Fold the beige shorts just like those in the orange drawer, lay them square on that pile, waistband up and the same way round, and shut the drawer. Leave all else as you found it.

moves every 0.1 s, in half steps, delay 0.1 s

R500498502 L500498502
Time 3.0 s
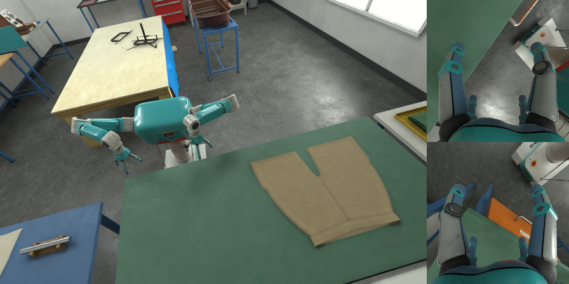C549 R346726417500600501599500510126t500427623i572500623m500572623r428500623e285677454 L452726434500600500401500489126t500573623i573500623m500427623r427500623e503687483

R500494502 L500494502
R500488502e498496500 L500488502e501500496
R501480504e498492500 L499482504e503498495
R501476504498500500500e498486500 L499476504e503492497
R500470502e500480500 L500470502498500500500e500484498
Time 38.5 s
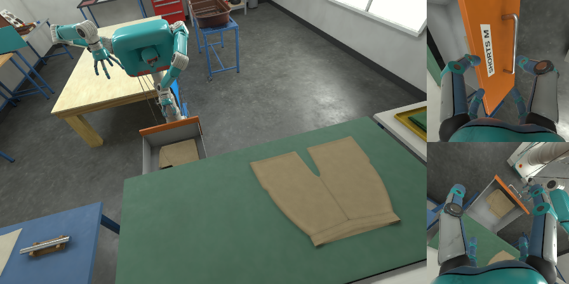C549 R339626507500600500597500523126t500427623i572500623m500572623r428500623e277585542 L387744539513579441422545544079t500547623i546500624m500454623r454500623e427651561

L521436490523512498500
L527452484520518498500
L530462479518522497500
L531466474518522497500
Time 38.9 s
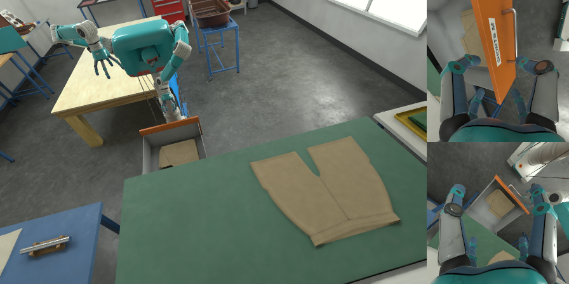C549 R339626507500600500597500523126t500427623i572500623m500572623r428500623e277585542 L392731537508588453428538558079t500547623i546500624m500454623r454500623e436633559

L531468474519522496500
L531468474521524497500
L529468476520524498500e506442509
L531466474518524497500e504448509
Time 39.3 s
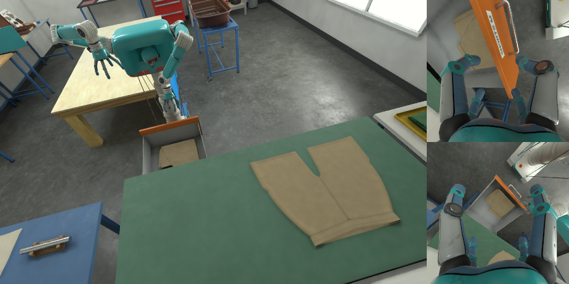C549 R339626507500600500597500523126t500427623i572500623m500572623r428500623e277585542 L398725532503594466440529575079t500547623i546500624m500454623r454500623e441621561

L529466476518524497500e504456509
L531468474518522497500e511470509
L531468474519522496500
L531468474519524496500
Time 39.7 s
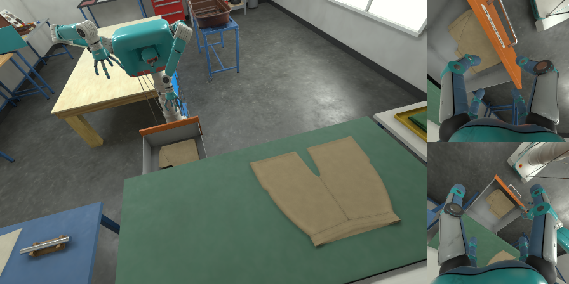C549 R339626507500600500597500523126t500427623i572500623m500572623r428500623e277585542 L405718526500598479454519587079t500547623i546500624m500454623r454500623e442611563

L529468476518524497500
L529468476518524497500
L529468476519524496500
L525470480518522497500
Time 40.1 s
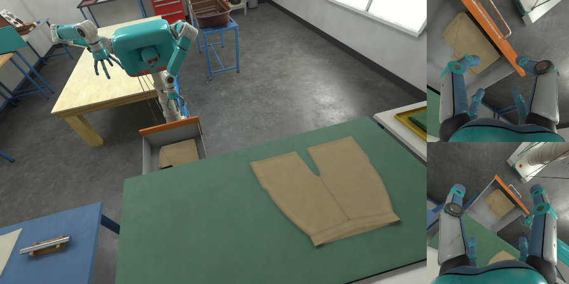C549 R339626507500600500597500523126t500427623i572500623m500572623r428500623e277585542 L411712521500600493470507595079t500547623i546500624m500454623r454500623e450612565

L514482490510514499500
hold
hold
hold
hold
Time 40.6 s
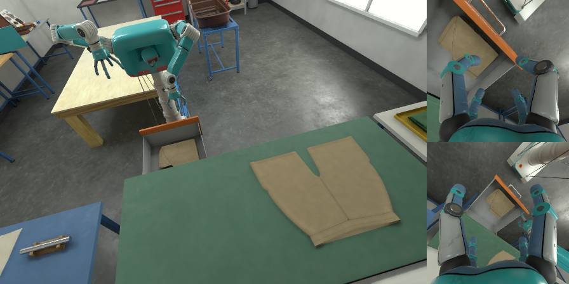C549 R339626507500600500597500523126t500427623i572500623m500572623r428500623e277585542 L414709519500600499478500597079t500547623i546500624m500454623r454500623e452614565

E498504
E485524
E465555
E445585
E435600
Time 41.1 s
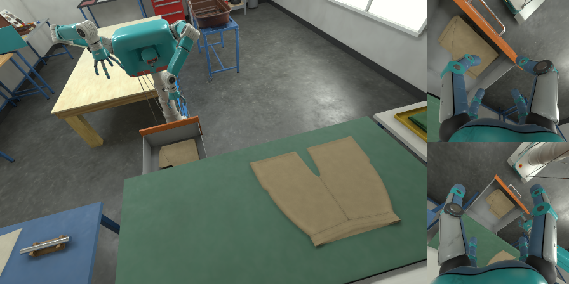C549 R339626507500600500597500523126t500427623i572500623m500572623r428500623e277585542 L414709519500600499478501597079t500547623i546500624m500454623r454500623e452614565

E438595
E455570
hold
hold
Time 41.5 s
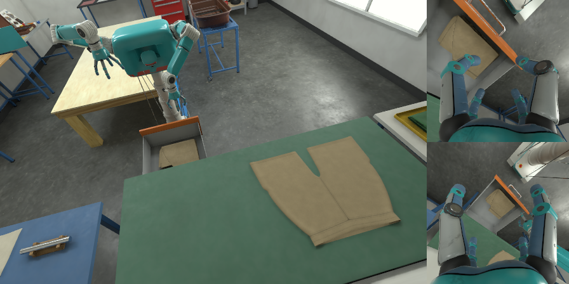C549 R339626507500600500597500523126t500427623i572500623m500572623r428500623e277585542 L414709519500600499478501598079t500547623i546500624m500454623r454500623e452614565

hold
hold
hold
hold
hold
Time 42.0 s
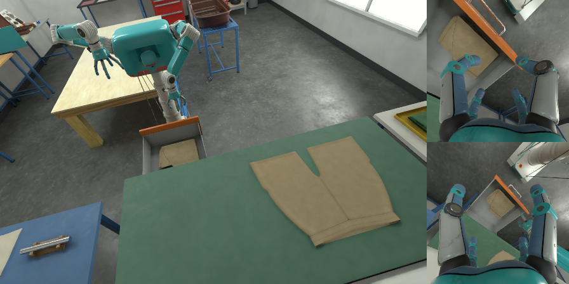C549 R339626507500600500597500523126t500427623i572500623m500572623r428500623e277585542 L414709519500600499478501598079t500547623i546500624m500454623r454500623e452614565

E489491
E464471
E432444
E404421
E391410
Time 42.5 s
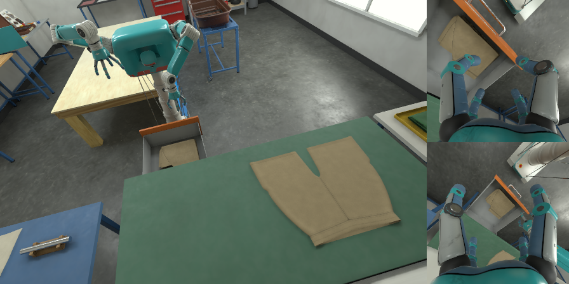C549 R339626507500600500597500523126t500427623i572500623m500572623r428500623e277585542 L414709519500600499478501598079t500547623i546500624m500454623r454500623e452614565

E398416
E425439
hold
hold
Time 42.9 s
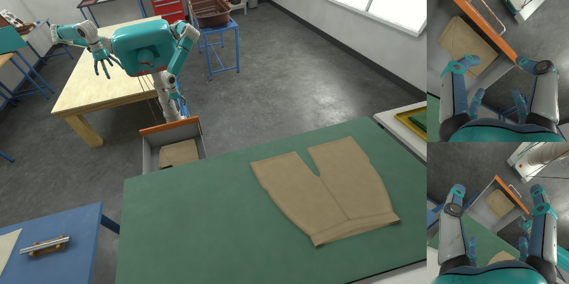C549 R339626507500600500597500523126t500427623i572500623m500572623r428500623e277585542 L414709519500600499478501597079t500547623i546500624m500454623r454500623e452614565

hold
hold
hold
hold
hold
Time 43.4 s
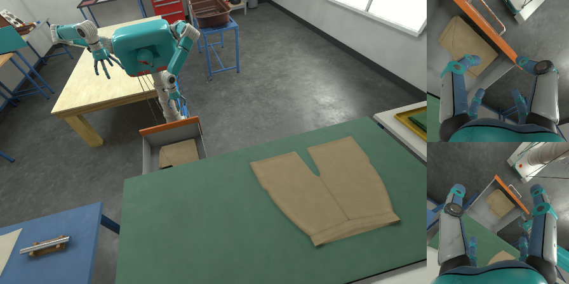C549 R339626507500600500597500523126t500427623i572500623m500572623r428500623e277585542 L414709519500600499478501597079t500547623i546500624m500454623r454500623e452614565

B500500505
B500500518
L502498504 B500500537
R503496503 B500501552
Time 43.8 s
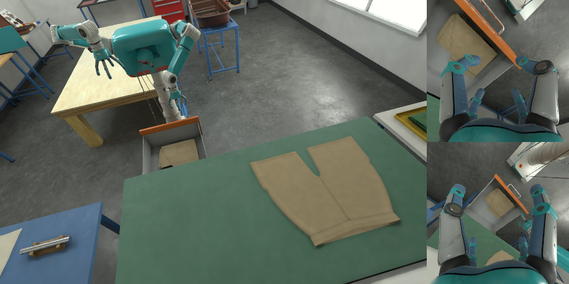C549 R342626506500600500597500526126t500427623i572500623m500572623r428500623e278585541 L417709521500600499475501597079t500547623i546500624m500454623r454500623e453614567

L503498503 B500503558
L502498499 B500505556
B500507546
R498498502 B500509528
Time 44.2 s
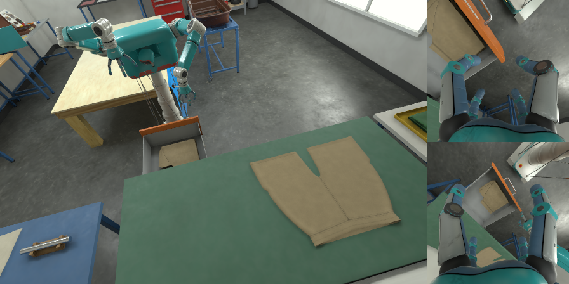C549 R361626505500600500591500541126t500427623i572500623m500572623r428500623e292585529 L433709532500600499459501591079t500547623i546500624m500454623r454500623e460614582

B500510511
R494496503 L496496501 B500511504
B500511504
B501511506
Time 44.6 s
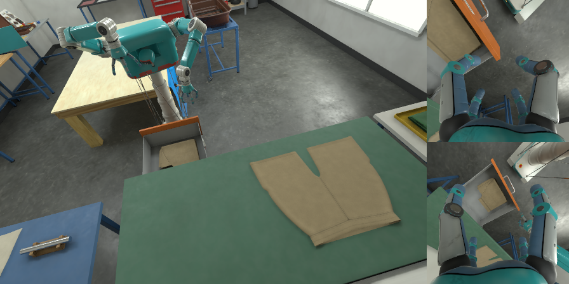C549 R364626506500600500590500544126t500427623i572500623m500572623r428500623e296585526 L435709535500600499456501590079t500547623i546500624m500454623r454500623e462614588

B502512507
B502512507
B502512508
B502512511
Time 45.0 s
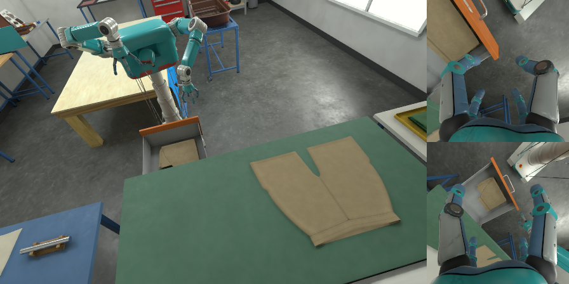C549 R367626506500600500589500546126t500427623i572500623m500572623r428500623e298585525 L436709536500600499455501589079t500547623i546500624m500454623r454500623e462614589

B502513512
B503513514
R498498502 B503514515
B503515514
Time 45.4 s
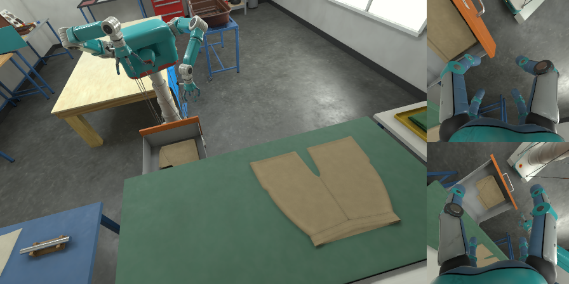C549 R371626506500600500587500549126t500427623i572500623m500572623r428500623e301585523 L440709539500600499451501587079t500547623i546500624m500454623r454500623e463614593

B503515516
L498496502 B503516516
B503516517
B504517519
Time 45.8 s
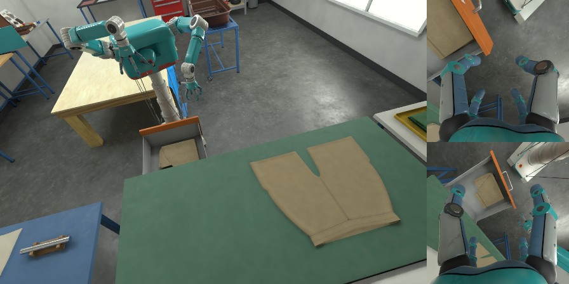C549 R375626507500600500585500553126t500427623i572500623m500572623r428500623e305585521 L443709543500600499448501585079t500547623i546500624m500454623r454500623e464614598

B504518519
R502498502 L502498502 B504519516
B504519517
B504520517
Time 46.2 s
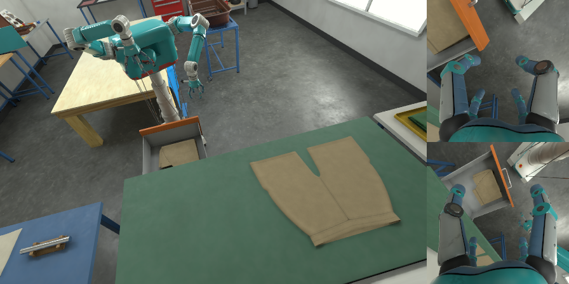C549 R382626508500600500582500558126t500427623i572500623m500572623r428500623e311585518 L447709548500600499443501582079t500547623i546500624m500454623r454500623e465614603

B503521517
B503521517
B503522519
B504523517
